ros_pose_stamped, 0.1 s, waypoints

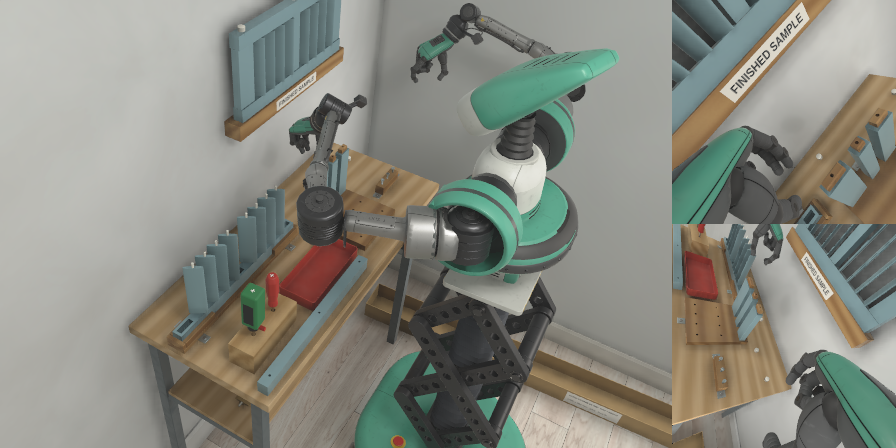R 401 -479 316, 0 -1 -100, 70 71 0, 41, tips 16 9 116, 15 85 118, 6 43 74, -9 40 66, -21 39 59. L 531 -25 270, -1 -1 -100, -94 34 0, 32, tips 15 -24 124, 24 -71 125, 6 -70 125, -10 -40 67, -22 -39 60. Base. Camera -171 1174 1291, 33 -66 -68, -86 -50 6
right_pose: {position: {x: 0.4013, y: -0.4792, z: 0.3165}, orientation: {x: 0.378, y: 0.926, z: -0.002, w: 0.003}}
right_gripper: {position: 0.0405}
right_thumb: {thumb_x: 0.0155, thumb_y: 0.0086, thumb_z: 0.1163}
right_index: {index_x: 0.0151, index_y: 0.0849, index_z: 0.1177}
right_middle: {middle_x: 0.0060, middle_y: 0.0434, middle_z: 0.0742}
right_ring: {ring_x: -0.0094, ring_y: 0.0404, ring_z: 0.0656}
right_little: {little_x: -0.0214, little_y: 0.0388, little_z: 0.0591}
left_pose: {position: {x: 0.5313, y: -0.0249, z: 0.2704}, orientation: {x: 0.575, y: -0.818, z: 0.003, w: 0.006}}
left_gripper: {position: 0.0316}
left_thumb: {thumb_x: 0.0149, thumb_y: -0.0236, thumb_z: 0.1244}
left_index: {index_x: 0.0237, index_y: -0.0705, index_z: 0.1254}
left_middle: {middle_x: 0.0058, middle_y: -0.0700, middle_z: 0.1251}
left_ring: {ring_x: -0.0100, ring_y: -0.0403, ring_z: 0.0665}
left_little: {little_x: -0.0215, little_y: -0.0391, little_z: 0.0601}
base: {forward: 0.0000, left: 0.0000, turn_left: 0.000}

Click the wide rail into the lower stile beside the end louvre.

right_pose: {position: {x: 0.4007, y: -0.4786, z: 0.3165}, orientation: {x: 0.378, y: 0.926, z: 0.003, w: -0.002}}
right_gripper: {position: 0.0403}
right_thumb: {thumb_x: 0.0154, thumb_y: 0.0095, thumb_z: 0.1164}
right_index: {index_x: 0.0148, index_y: 0.0838, index_z: 0.1173}
right_middle: {middle_x: 0.0060, middle_y: 0.0434, middle_z: 0.0743}
right_ring: {ring_x: -0.0095, ring_y: 0.0405, ring_z: 0.0656}
right_little: {little_x: -0.0213, little_y: 0.0388, little_z: 0.0592}
left_pose: {position: {x: 0.5239, y: -0.0562, z: 0.2375}, orientation: {x: 0.665, y: -0.747, z: 0.004, w: 0.002}}
left_gripper: {position: 0.0320}
left_thumb: {thumb_x: 0.0151, thumb_y: -0.0237, thumb_z: 0.1244}
left_index: {index_x: 0.0231, index_y: -0.0699, index_z: 0.1255}
left_middle: {middle_x: 0.0053, middle_y: -0.0701, middle_z: 0.1250}
left_ring: {ring_x: -0.0100, ring_y: -0.0404, ring_z: 0.0668}
left_little: {little_x: -0.0212, little_y: -0.0389, little_z: 0.0603}
base: {forward: 0.0000, left: 0.0003, turn_left: 0.001}
